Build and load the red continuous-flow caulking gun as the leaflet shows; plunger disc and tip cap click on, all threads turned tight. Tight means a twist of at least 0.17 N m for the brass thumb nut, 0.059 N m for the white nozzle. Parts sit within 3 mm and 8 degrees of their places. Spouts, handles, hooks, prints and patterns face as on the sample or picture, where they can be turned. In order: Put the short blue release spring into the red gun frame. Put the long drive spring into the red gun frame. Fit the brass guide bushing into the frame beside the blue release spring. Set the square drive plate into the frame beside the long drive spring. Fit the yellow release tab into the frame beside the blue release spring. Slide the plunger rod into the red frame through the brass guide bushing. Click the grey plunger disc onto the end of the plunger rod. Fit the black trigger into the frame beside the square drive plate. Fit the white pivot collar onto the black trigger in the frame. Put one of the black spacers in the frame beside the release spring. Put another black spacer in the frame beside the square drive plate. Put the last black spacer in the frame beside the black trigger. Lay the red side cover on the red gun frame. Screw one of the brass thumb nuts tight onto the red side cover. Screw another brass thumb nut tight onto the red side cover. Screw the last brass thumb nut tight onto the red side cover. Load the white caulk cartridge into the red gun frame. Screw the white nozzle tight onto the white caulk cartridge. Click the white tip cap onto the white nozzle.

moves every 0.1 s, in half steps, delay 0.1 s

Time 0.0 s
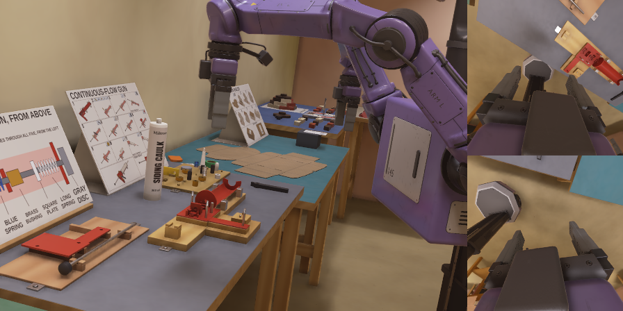C512 R599567713500600500490500600094e574487637 L499549554500600500490500600094e572497513

hold
R500494500 L500494500
R500480500e500482500 L500480500e500482500
R500462500e500464500 L500462500e500464500
R500448500e500448500 L502448499e500448500
R502448499e500446500 L502448499e500446500
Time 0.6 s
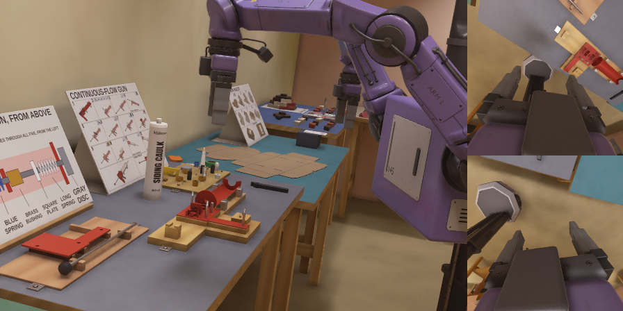C512 R599564713500600500491500600094e574485637 L499546554500600500490500600094e572494513

R502460499e498456501 L502460499e500456500
hold
hold
hold
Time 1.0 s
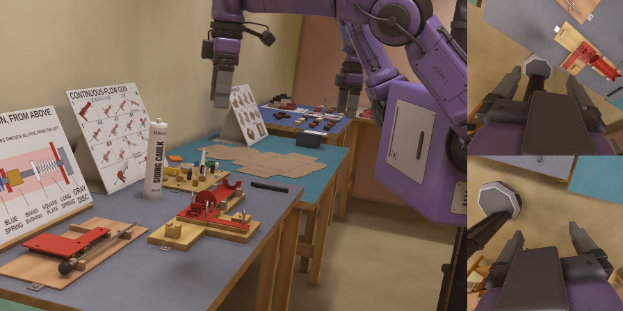C512 R599557713500600500490500600094e574477637 L499539554500600500490500600094e572486513

hold
hold
hold
B500500497
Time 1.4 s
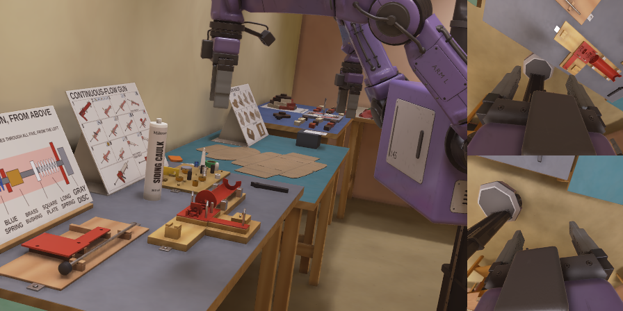C512 R599557713500600500491500600094e574477637 L499539554500600500490500600094e572486513

B500500489
B500500478
R501500502 L500500503 B500500467
R504500502 B500500458
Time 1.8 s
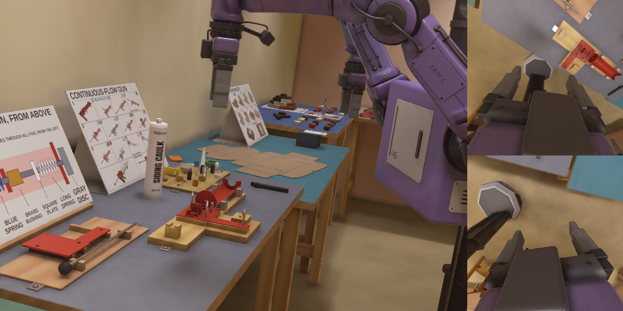C512 R603557714500600500493500600094e576477639 L499539558500600500493500600094e571486515

R504500502 B500500449
L503498503 B500500441
R503500500 B500500433
B500500427
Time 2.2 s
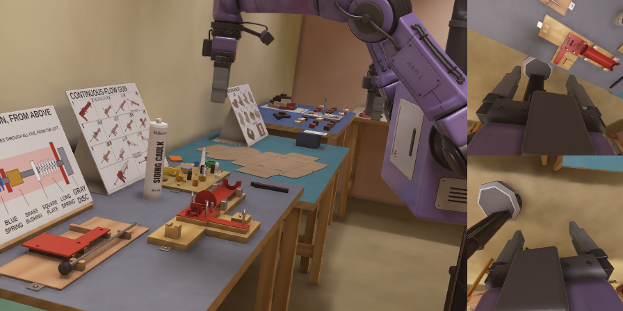C512 R625557717500600500507500600094e587477646 L500539577500600500507500600094e565487524

L501500502 B500500422
R503500500 B500500419
B500500416
B500500414
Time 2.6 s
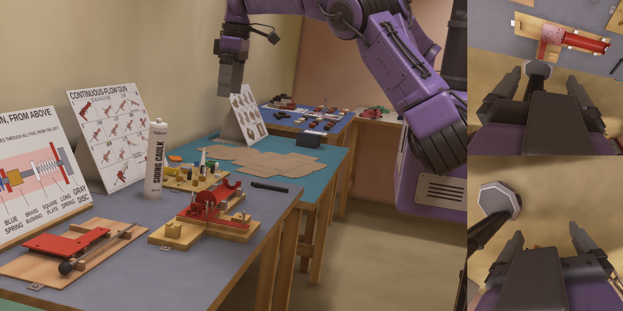C512 R659557715500600500529500596094e606477654 L506539606500600500528500596094e558487540

B500500414
B500500416
B500500420
B500500424
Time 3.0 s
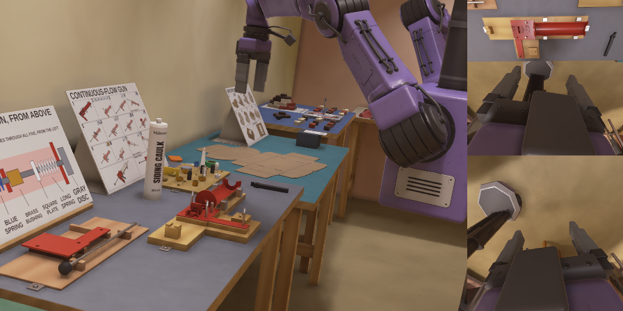C512 R695557704500600500551500586094e629477658 L520539635500600500551500586094e555487559

B500500429
B500500435
B500500443
B500500452
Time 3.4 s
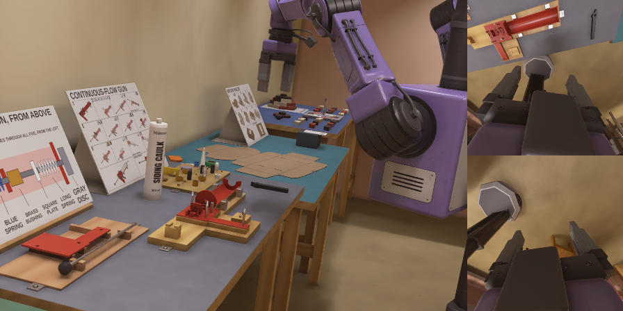C512 R723557688500600500568500574094e649477657 L538539657500600500567500574094e556487575

R497498500 B500500461
R496498501 L496500498 B500500471
B500500481
L496500498
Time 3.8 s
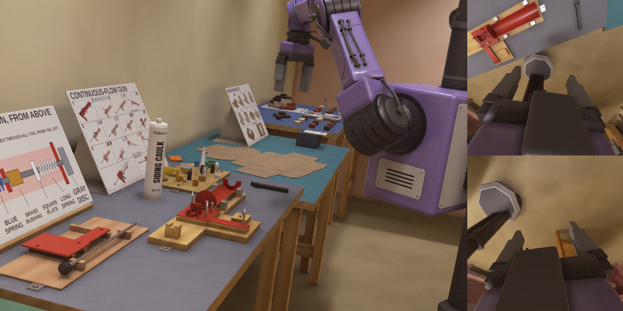C512 R737557677500600500576500565094e660477654 L550539668500600500576500565094e558487584

R496500501 L497500497 B502500503
B506500516
B512500529
R495498504 L493502501 B517501541
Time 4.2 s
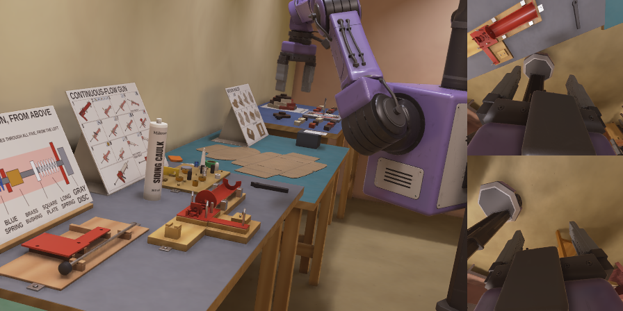C512 R736557678500600500576500565094e659477655 L549539668500600500576500565094e557486584

B522501552
R493498504 B526501561
L496500498 B529502568
L497500497 B532502576
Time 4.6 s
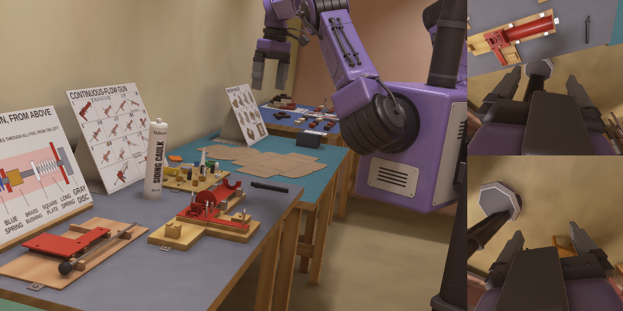C512 R713557697500600500566500575094e640477664 L529539661500600500566500575094e549486579

R497498500 B534502580
B535503581
B535503583
B534503581
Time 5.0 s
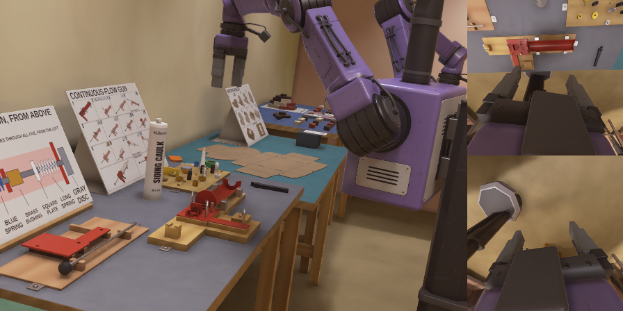C512 R671557721500600500548500588094e608477672 L500539645500600500547500588094e537486569

B533502576
B531502571
B528502565
B524502557
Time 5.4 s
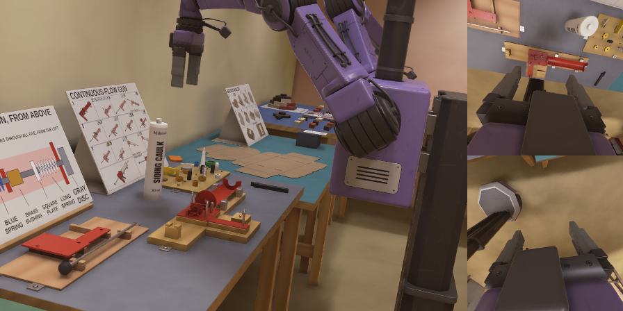C512 R625557735500600500527500596094e574477673 L475539622500600500527500596094e528486557

B519501546
R506500498 B514501533
B509501522
L505496503 B505501511
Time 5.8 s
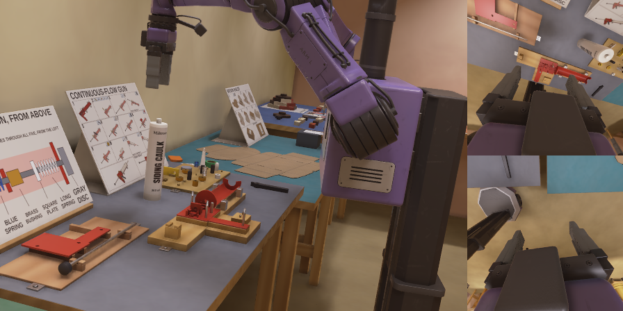C512 R594557738500600500513500599094e553477670 L462539606500600500513500599094e524486549

R507500502 L504498505
hold
R503500500
hold
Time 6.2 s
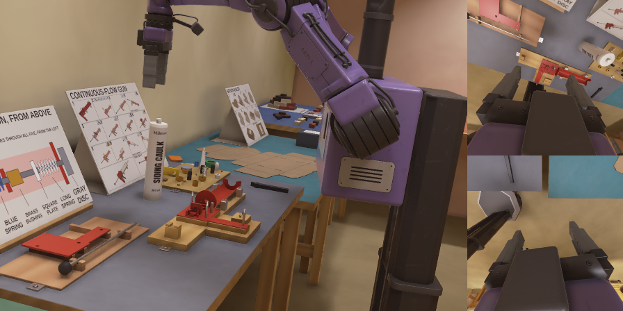C512 R592557739500600500512500599094e551477669 L461539604500600500511500599094e523486548

hold
hold
hold
hold
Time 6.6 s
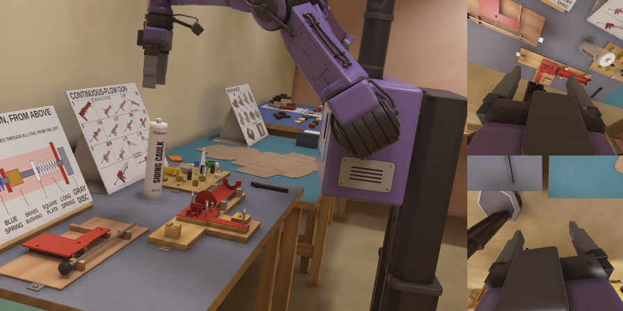C512 R592557738500600500511500599094e551477669 L461539604500600500511500599094e523486548

R500516500498498501460 L497504487500502500500 B500500500
R497536503500498503460 L493508470500506500500
R489568506498494507460 L485518445500514500500
R480592514497490513466e519512552 L481524424500524500500
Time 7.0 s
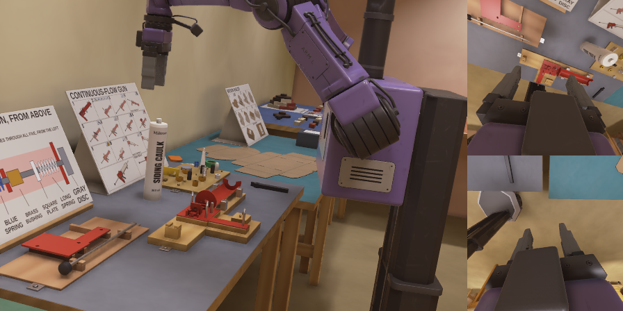C512 R591561739499600500511501599054e551477670 L460540601500600500513500599094e523486547

R464606525497486518500e528518565 L477530410500534500500
R444606536495482522500e534524573 L476534405500540500460
R423596545496480524500e536528572 L475536404500544500460
R410584551495478525500e533532571 L475538404500546500460
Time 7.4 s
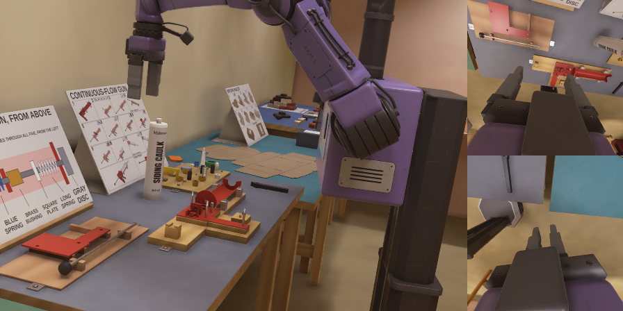C512 R585578743489599496502504600021e556480680 L456545586500600500533500595071e522484536

R397568554496480527500e529534567 L476540403500548500486
R387556555496480527500e525538562 L476540403500546500500
R382546551496480527500e520540556 L476542405500546500500
R376538548495480525500 L476542408498546501500
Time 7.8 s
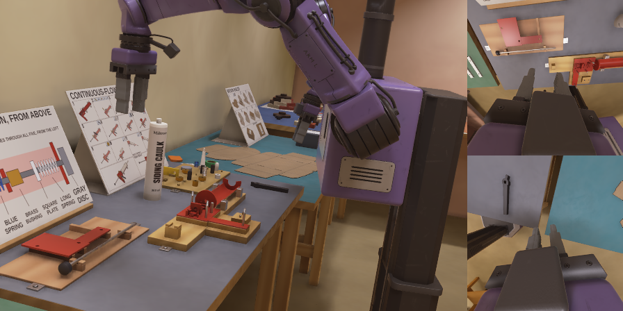C512 R567590752475596491489507599021e561485692 L452552570500600501557500582041e520484523

R375530544495480525500 L478546411498546501500
R371526539495480525500 L478546411497544500500
R371522532496480527500 L480550413499544498500
R368518526496480527500e500556541 L477550413500544500500e486540436
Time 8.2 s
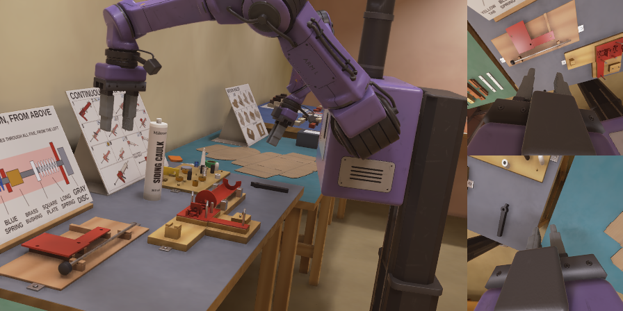C512 R546596760463591483476508597021e564493701 L448560555500600500577500564041e518488511

R366514520496480527500 L478554414500546500500
R365512516495480525500 L477556415500546500500
R364512509495480525500 L479560419500546500500
R365514503495480525500 L480562420500546500500
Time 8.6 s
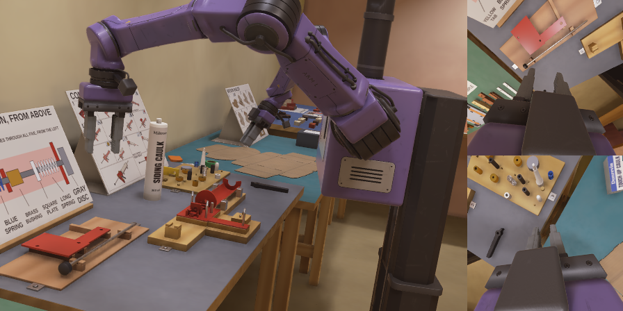C512 R523599763452584475463506593021e564503708 L444569540500600500592500540041e516495501

R367516496495480525500e478578524 L482566422498546501500
R370518488496480524500 L481570424498546501500
R378528479496482524500 L481576427498546501500
R389536470497484521500 L482580432500546500500
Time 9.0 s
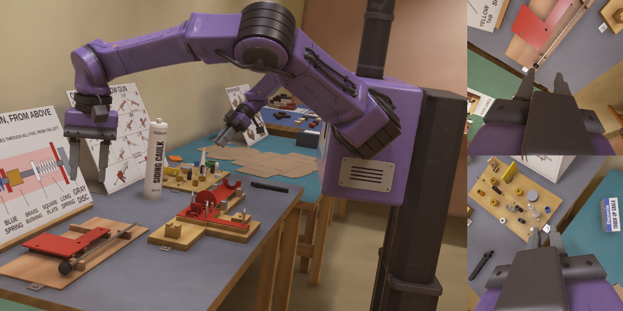C512 R501602762445576466451503587021e560517713 L441580527500600500599500514041e514503493

R416540471497490515500 L484586440500546500500e489562468
R446534475498494510500 L488590448500546500500e488560473
R472522485 L490596456500542500500e487560482
L493596467500538503500
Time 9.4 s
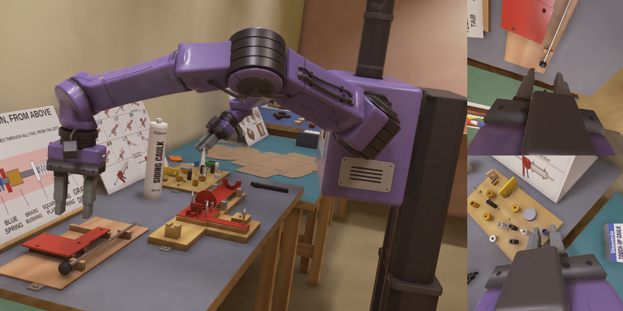C512 R487608758441571462446501584021e555529714 L438596517501600500599499486041e512513487

L496584477500528503500
L497562487498518501500
L498534494500508500500
L499516498
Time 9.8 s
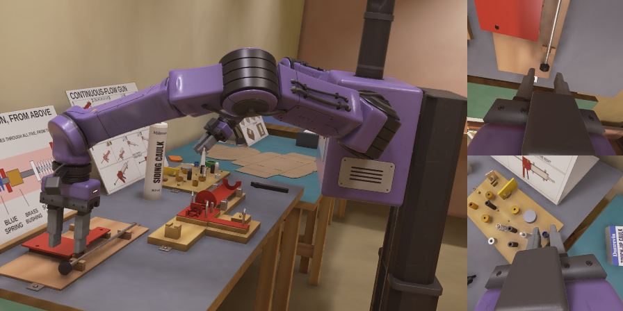C512 R486609757440570462446500584021e554530713 L437609513500600500596500471041e510521486

hold
hold
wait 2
Re518504509
Re534506513
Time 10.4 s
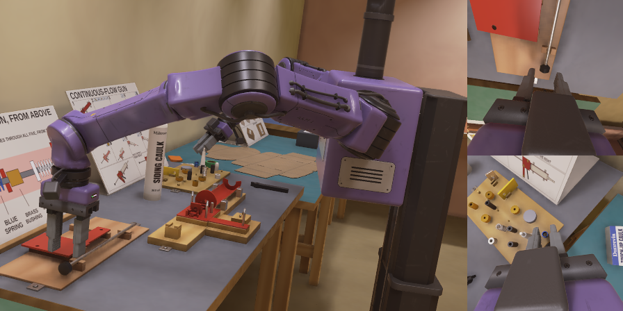C512 R486609757440570461446500584021e554530713 L437610513500600500595500470041e509522487

Re541512518
Re541514515
R500500500e538520515
Re536520512
